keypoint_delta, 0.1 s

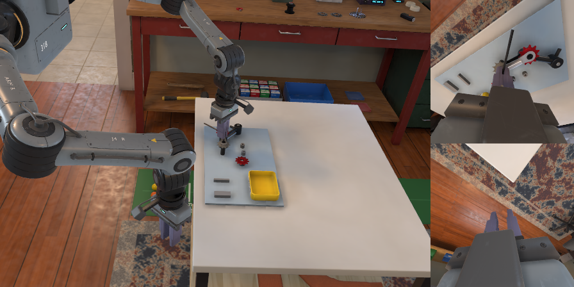R -54 870 781, 0 100 0, 74 0 -68, 22. L 87 889 1280, 0 100 0, 63 0 77, 3. Base. Camera 984, 4 59 81, 100 -7 0

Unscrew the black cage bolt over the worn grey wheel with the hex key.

R500500500 L498501495488500501511500501 B500500500
